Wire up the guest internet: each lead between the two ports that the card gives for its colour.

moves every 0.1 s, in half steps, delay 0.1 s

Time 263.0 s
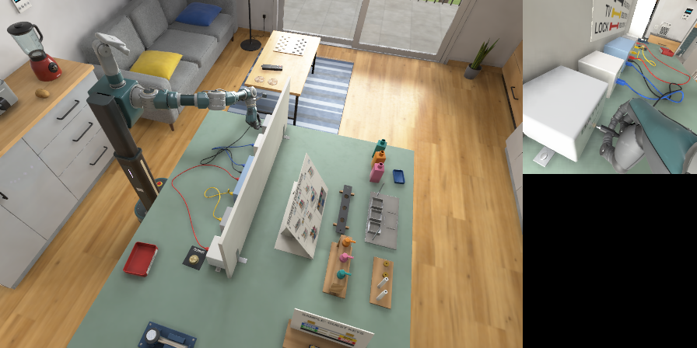C553 R494851608538592490474500403001t520535606i519557607m507545563r490543555l478542550e437772579

R506498495
R504496496
R504496496
R506498495
R506500495t500509495i502490493r500500501
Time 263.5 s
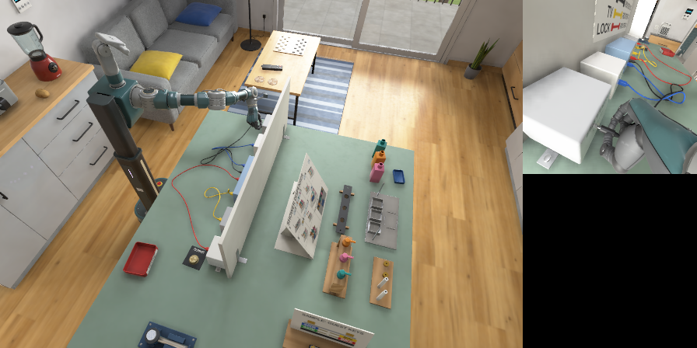C553 R496851607538592490474500403001t520535606i519557607m507545563r490543555l478542550e437772580

Rt501512495i503488492
Rt502514493i503486490
R503498497t503516492i504484489
Rt503517491i504483488
Rt503518490i504482487
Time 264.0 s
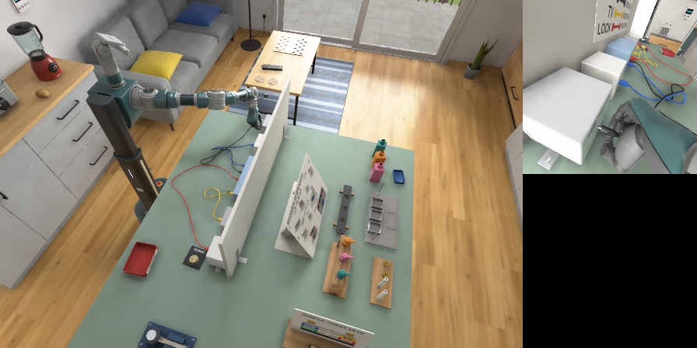C553 R496851607538592490474500403000t519536606i519557607m507545563r490543556l478542550e437772580

hold
R500498497
R500500497
hold
hold
hold
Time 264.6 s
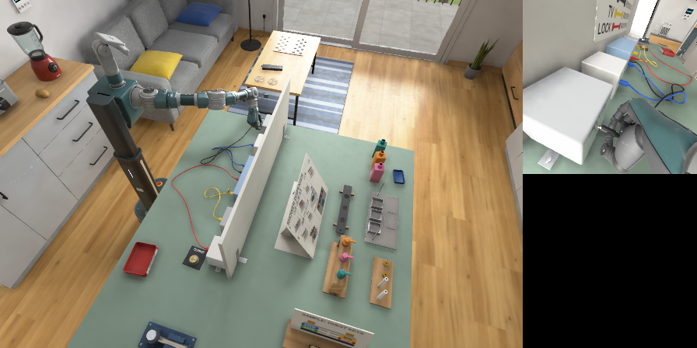C553 R496851607538592490474500403000t519536606i519557607m507545563r490543556l478542550e437772580

hold
R507498499t503520488i505480484
R513498499t503521488i505479484
R517498498t503522487i505478483
R520496498
hold
Rt502522485i505477484
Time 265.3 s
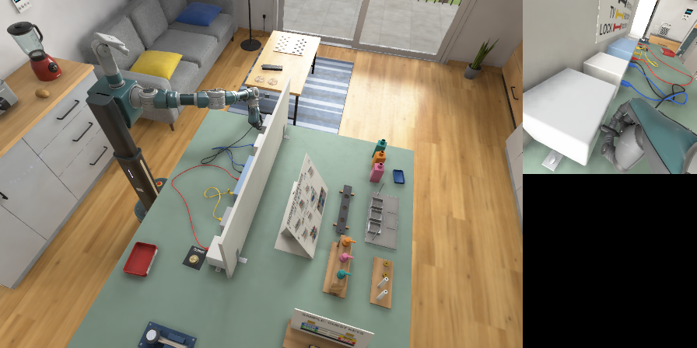C553 R498851607538592490474500403000t518537605i518558608m507545563r490543556l478542550e436773582

hold
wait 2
R503498497500498500500t503516489i504482488
R497498497t501506497i501493497
Rt500499500i500500501
Rt500499500i500501500
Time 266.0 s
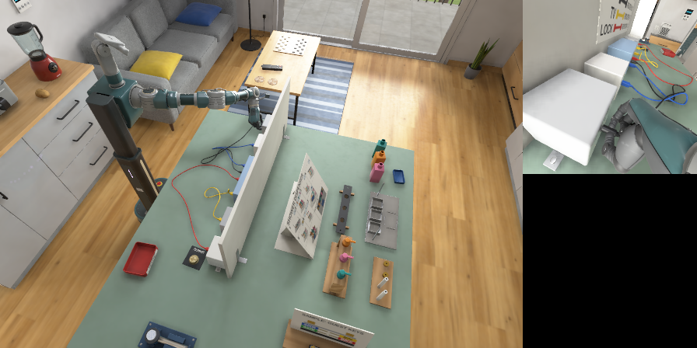C553 R498851607538592490474500403000t518537605i518558608m507545563r490543556l478542550e437772581

R499496499t500498500i500502500
R496490498t500498501i500502499
R493478498t500495501i499505499m500499502r500499501l500499501
R489468500t500494501m500499505r500500503l501497503
R480458505500496500500t500496500m500500506r500499504l500499504
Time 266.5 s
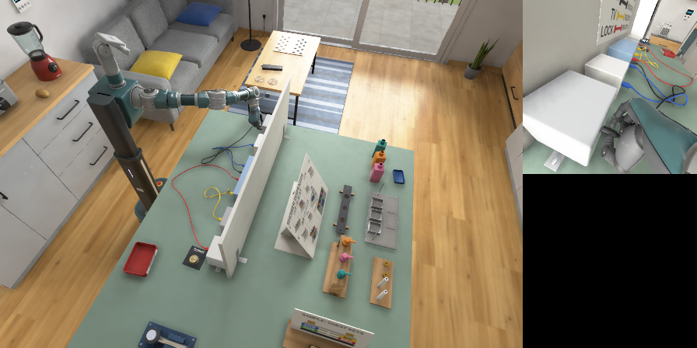C553 R498848607538592490475500403006t517532606i518563608m507545564r490543557l478541551e437771579

R468452513499488499500m500500506r500499503l500499503
R452450522500478497500m500500506r500497504l500499505
R437454532499468496500i500499500m500499505r500498504l501499504
R425458540500460494500l501500504
R419464548500454494500r500500502
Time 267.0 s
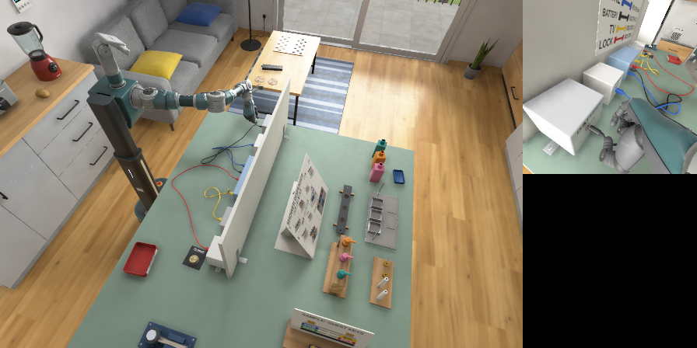C553 R489838612541591496489500401010t517530606i517565608m507544573r490540563l478539557e437768571

R415468549500452494500r500500502
R413470550499452496500
R415472549502452496500
R416472548502452496500r500500501
R418472546502454496500
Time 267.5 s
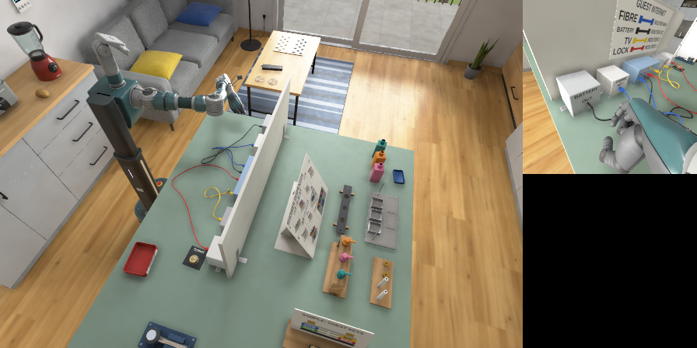C553 R467829626543589516534500406009t517530606i518564608m507543574r490540565l479539559e437767564

R420472546502456496500
R426474544502458496500
R435476539503462497500e503492506
R451480526503472497500e503492503
R467488517501482499500e501496501
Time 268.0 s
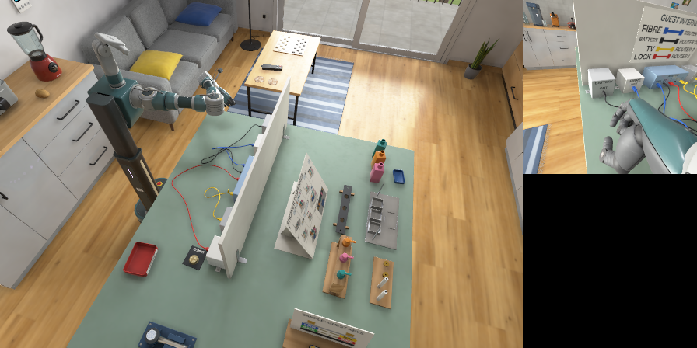C553 R450823637538587531563500423009t517530606i518564608m507543574r490540566l479539559e437766566

R483496508
hold
hold
hold
Rt500499501i500501502m499500501
Rt501493509i499510511m499501512
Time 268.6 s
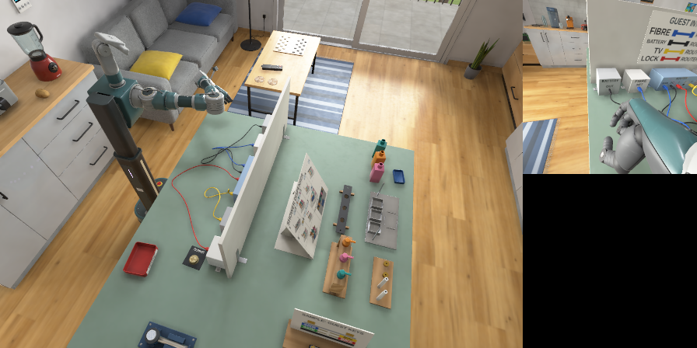C553 R446822640536587534569500428009t517530606i518564608m507543574r490540566l479539559e437766567

Rt501479517i501524517m498513534
Rt499466515i504534513m498544547
Rt499468508i506529505m501558537
Rt498480501i505516500m502547517
Rt498491499i503506499m502525502
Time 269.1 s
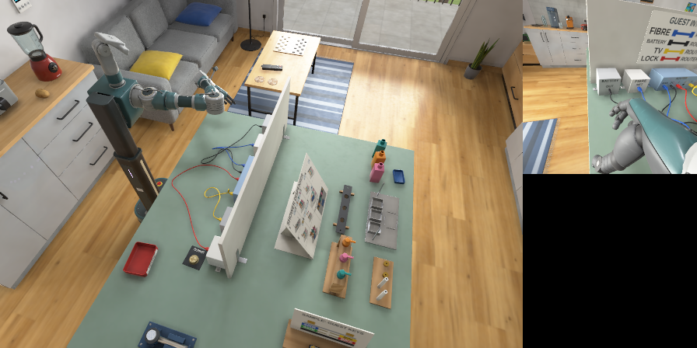C553 R446822640536587534569500428078t517497625i521600625m504581624r490540566l479539559e437766567

hold
hold
B500501498
B500502490
B500504479
